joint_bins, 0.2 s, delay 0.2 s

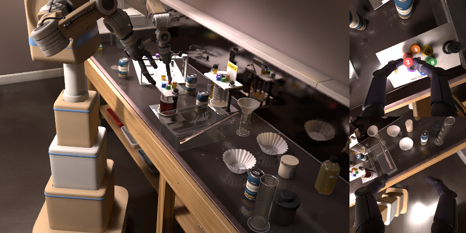R joints 100 80 -69 117 -84 3 -139, 415 -421 486, 54 17 -82, 3 -98 -18, 84, tips 0 -51 146, 0 50 146. L joints 90 11 -120 79 -57 -7 -105, 465 161 209, 21 2 -98, 9 -100 0, 16, tips 0 17 146, 0 -15 146. Torso joints 748. Base. Camera 492 -1705 1059, 1 86 -50, 100 3 7

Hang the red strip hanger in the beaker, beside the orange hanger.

128 128 128 128 128 128 128 171 128 128 128 128 128 128 125 127 127 125 130 127 127 2 128 128 128 128 128 128 128 128 128 128
